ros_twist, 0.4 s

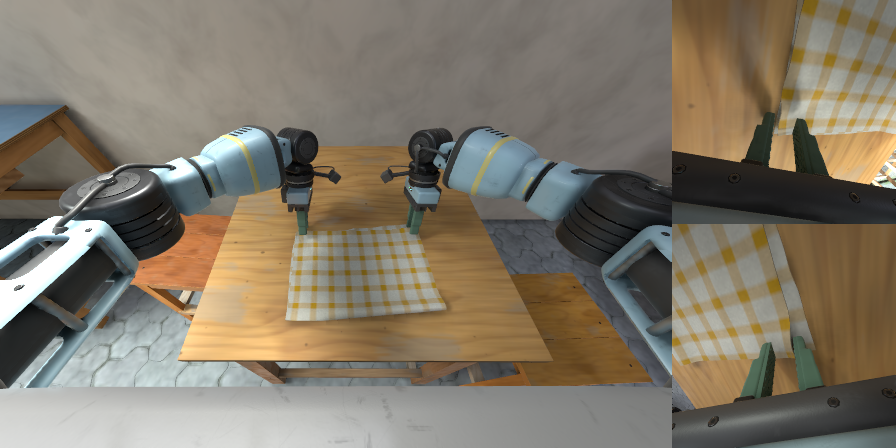R 573 -205 774, -35 1 -94, 94 -1 -35, 22. L 570 85 775, -35 1 -94, -94 0 35, 22. Base. Head 0 52. Camera 208 0 1247, 62 0 -78, 0 -100 0

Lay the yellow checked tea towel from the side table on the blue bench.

right_twist: {linear: {x: 0.033, y: 0.000, z: 0.030}, angular: {x: 0.00, y: -0.41, z: -0.01}}
right_gripper: {position: 0.027}
left_twist: {linear: {x: 0.034, y: 0.000, z: 0.033}, angular: {x: 0.00, y: -0.42, z: -0.02}}
left_gripper: {position: 0.027}
cmd_vel: {linear: {x: 0.000, y: 0.000}, angular: {z: 0.000}}
head: {pan: 0.00, tilt: 0.00}
